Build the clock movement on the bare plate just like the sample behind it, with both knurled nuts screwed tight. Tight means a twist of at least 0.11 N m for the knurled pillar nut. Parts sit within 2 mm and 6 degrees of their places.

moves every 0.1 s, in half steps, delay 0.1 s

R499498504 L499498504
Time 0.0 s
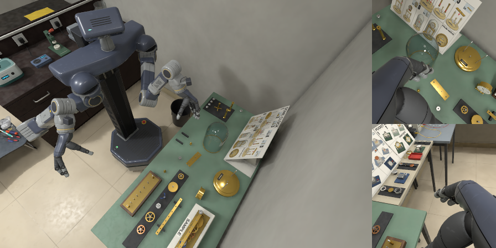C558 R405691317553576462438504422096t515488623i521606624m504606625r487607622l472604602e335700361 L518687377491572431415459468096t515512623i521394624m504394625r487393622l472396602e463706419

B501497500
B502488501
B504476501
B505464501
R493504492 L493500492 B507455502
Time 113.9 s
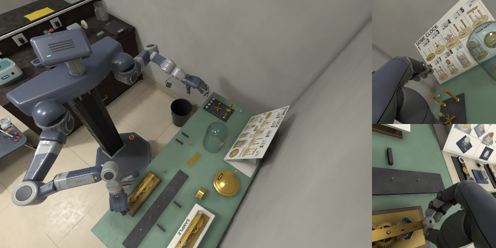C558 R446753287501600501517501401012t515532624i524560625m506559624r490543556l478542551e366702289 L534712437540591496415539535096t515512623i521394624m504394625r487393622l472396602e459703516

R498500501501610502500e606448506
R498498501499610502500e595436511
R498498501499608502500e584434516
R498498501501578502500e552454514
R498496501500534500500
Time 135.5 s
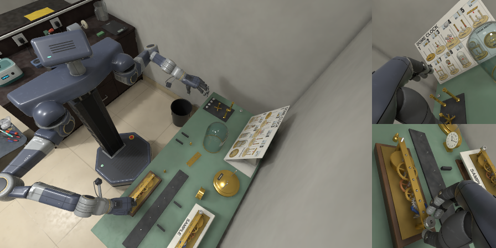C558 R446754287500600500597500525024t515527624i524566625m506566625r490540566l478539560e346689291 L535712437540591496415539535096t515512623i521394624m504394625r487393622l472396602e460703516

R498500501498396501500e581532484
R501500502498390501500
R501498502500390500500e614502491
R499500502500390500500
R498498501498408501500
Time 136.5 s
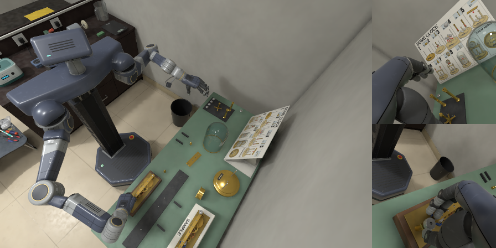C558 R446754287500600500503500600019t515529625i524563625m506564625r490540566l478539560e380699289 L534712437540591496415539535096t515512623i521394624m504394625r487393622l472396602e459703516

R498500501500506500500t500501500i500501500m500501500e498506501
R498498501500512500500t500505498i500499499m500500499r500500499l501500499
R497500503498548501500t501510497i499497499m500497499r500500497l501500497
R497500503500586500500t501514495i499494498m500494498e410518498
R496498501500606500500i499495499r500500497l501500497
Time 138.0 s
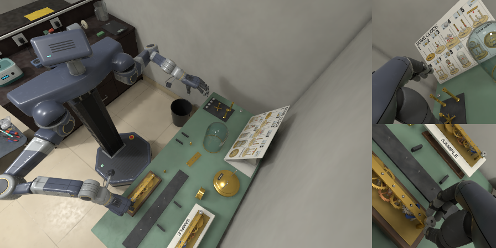C558 R446754287500600500592500461013t515533624i524561625m506561624r490541557l478541552e343696293 L535712437540591496415539535096t515512623i521394624m504394625r487393622l472396602e460703516

R500498500500588500500
R500498500500596500500t502512497i499493498r499501499l500501499
R499498498498604501500
R498498499498610501500e617520492
R498500499500610500500e617514500
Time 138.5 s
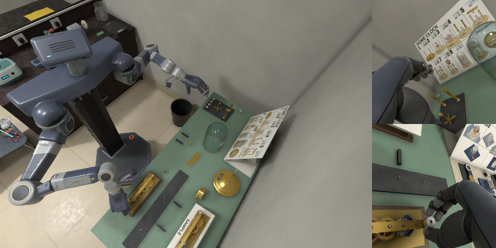C558 R446754287501600500518500402013t515533624i524561625m506561624r490542556l478542551e366703289 L535712437540591496415539535096t515512623i521394624m504394625r487393622l472396602e460702516

R498500499501610502500e614484503
R496500501501610502500e608450505
R496500499501610502500e595434509
R496500499501608502500e582436515
R496498501501580502500e552456514
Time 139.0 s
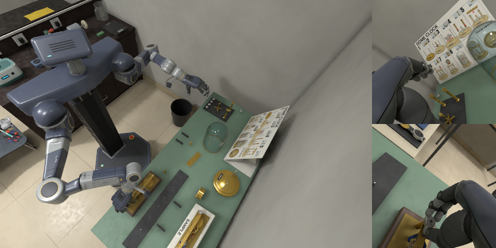C558 R447754287501600500433500426012t515533624i524561625m506560624r490542556l478542551e388695290 L535712437540591496415539535096t515512623i521394624m504394625r487393622l472396602e459703516

R496498501500538500500
hold
hold
Rm500497499r500501500
R496500499502496499500t501506498i499497499m500499500e498492499
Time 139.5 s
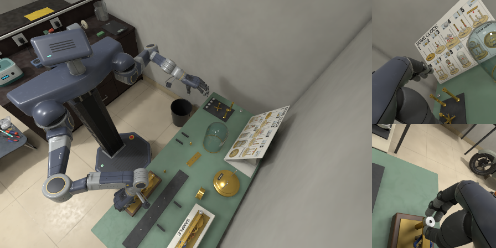C558 R447754287500600499415500447012t515533624i524561625m506560624r490542556l478542551e395690292 L535712437540591496415539535096t515512623i521394624m504394625r487393622l472396602e459702516

Rt500499500i500501500m500501500r500499500e499484498
R496500501500494500500t500498500i500502500m500502500r500499500
R498500501500486500500t500498500i500503500m500503500e502478501
R498500501500450500500t500498500i500503500m500503500e487450498
R498500499500414500500t500498500m500501500e460442491
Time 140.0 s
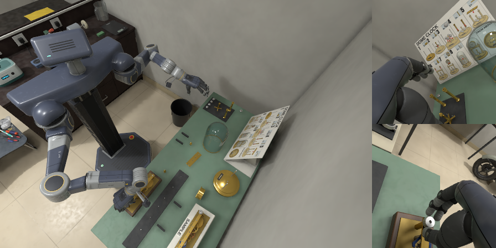C558 R446754287500600500421500438018t515530625i524563625m506563624r490542556l478542551e395686292 L535712437540591496415539535096t515512623i521394624m504394625r487393622l472396602e459702516

R496500499500396500500t500498500m500501500r500499502l500499501
R496498501502392499500i500501500m500501501r500499506l501498505
R498498501502392499500i500501500m500502501l500499504
R498500501499392498500l501498504e402478494
R498500501499390498500r500500502l501499504e384498497
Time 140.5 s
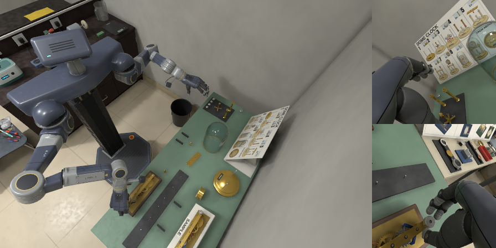C558 R446754287499600500508500400022t515528625i524566625m506565625r490541561l478540555e378675289 L535712437540591496415539535096t515512623i521394624m504394625r487393622l472396602e459703516

R498498501499394498500m501501500r500500502l501499504
R498496501499410498500r500500502
R498498501501424498500r500500502
R500500500502430499500r500500502l500500501
R499498498501438498500
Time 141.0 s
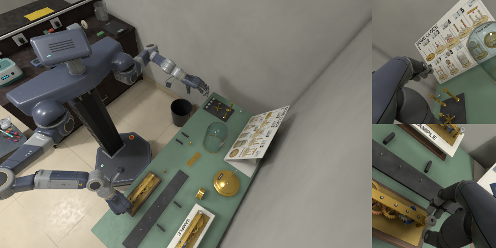C558 R446754287499600500581501441023t515528625i524566625m507566625r490541565l479539559e353673291 L534712437540591496415539535096t515512623i521394624m504394625r487393622l472396602e459702516

R499496498501444498500e483494507
R499498496499448498500
R499498496499448498500
R499498498500444500500e477576494
R500500500500438500500
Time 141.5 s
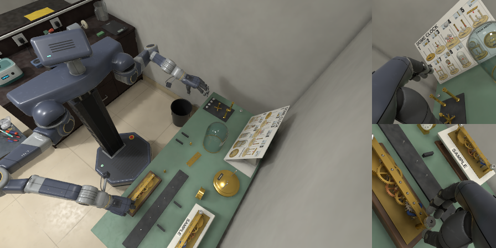C558 R446754287500600500599500489023t515528625i524566625m507566625r490541566l479539560e347674292 L535712437540591496415539535096t515512623i521394624m504394625r487393622l472396602e459703516

R499500502500434500500
R499500502500424500500e525560493
R499498502500408500500
R500498500499394498500e581538486
R500500500499390498500
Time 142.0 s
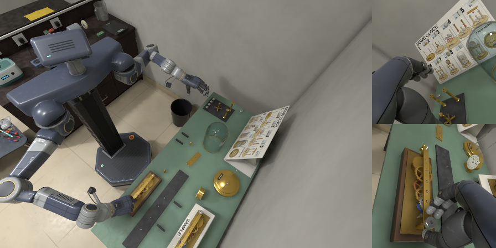C558 R446754287500600500575499567023t515528625i524566625m507566625r490541566l479539560e356696289 L535712437540591496415539535096t515512623i521394624m504394625r487393622l472396602e459702516

R498500501498390501500e614500491
R499500502499390502500
R498498501498412501500
R498498501498454501500
Re518512503
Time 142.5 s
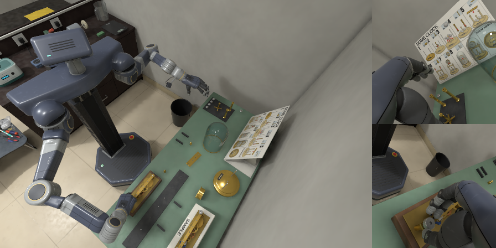C558 R446754287501600501505499600023t515528625i524566625m507566625r490541566l479539560e378696288 L535712437540591496415539535096t515512623i521394624m504394625r487393622l472396602e459702516

Rt500506500i500496500m500496500e507526504
R498500501498502501500
R500500500498504501500i500496500m500496500
R499500502500506500500t500503499i499500500m499500500
R499500502500516500500t501506498i499499500m500499500r500500499l500500499
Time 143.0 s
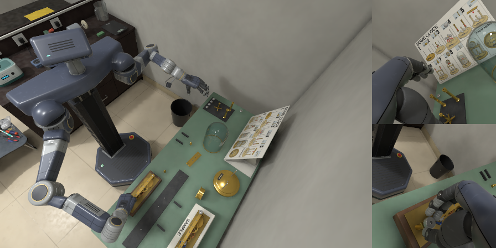C558 R446754287500600500504500600016t515531625i524562625m507562625r490541566l479539560e379699289 L535712437540591496415539535096t515512623i521394624m504394625r487393622l472396602e459702516

R498500501500552500500t501512496i499497499m500497498r500500497l501500497
R498500501500588500500t501515495i499495498m500495498e410520500
R497498503500606500500r500500497l501501497
R497498503500610500500i499494498m499495498r500500497l501500497e393510511
R499498502501608498500t503513496l501500498
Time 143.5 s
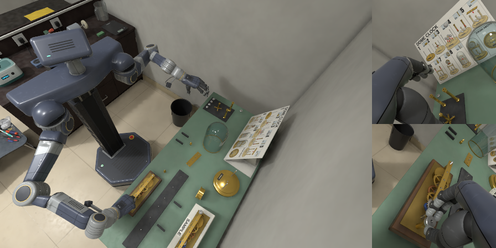C558 R446754286499600499565501576013t514533624i523561625m506562624r490541562l479539556e363703289 L534712437540591496415539535096t515512623i521394624m504394625r487393622l472396602e459702516

R499498502501604498500r500500497l500500498e417484517
R499498504499592498500l500500498
R499498504499578498500
R501498502499574498500r500501498l500501498e480476504
R501498502500572500500
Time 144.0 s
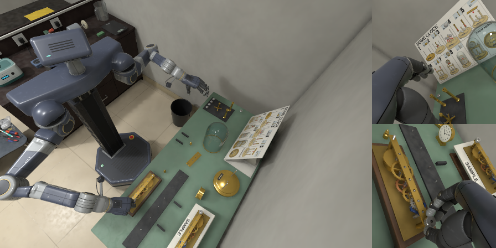C558 R446754287500600500600500500013t514534624i523561625m506561624r490541559l479539553e344698293 L534712437540591496415539535096t515512623i521394624m504394625r487393622l472396602e459702516

R499498502500570500500
R499498502500572500500r500501499l500501499
R499498502500578500500
R500498500498586501500e556518485
R500498500498596501500r499501499l500501499
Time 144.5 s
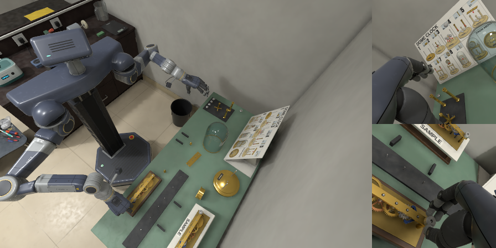C558 R446754287500600501577501436012t515534624i523562625m505562624r490542557l478541551e346696292 L535712437540591496415539535096t515512623i521394624m504394625r487393622l472396602e459702516

R500498500498604501500e602520484
R500498500498608501500
R499498498498610501500e616518498
R498500499499610502500e613486501
R498498499499610504500e610448505
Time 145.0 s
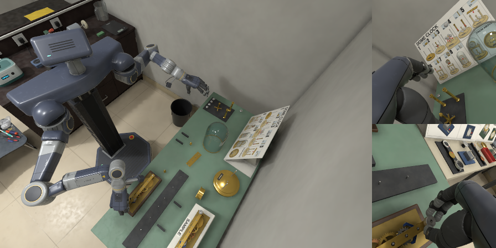C558 R446754287501600501490501400012t515534624i523562625m505561624r490543556l478542550e371703289 L535712437540591496415539535096t515512623i521394624m504394625r487393622l472396602e459702516

R498498499499610502500e597438510
R496498499499610502500e584436516
R496498499501586502500e559450516
R496496499501542502500
hold
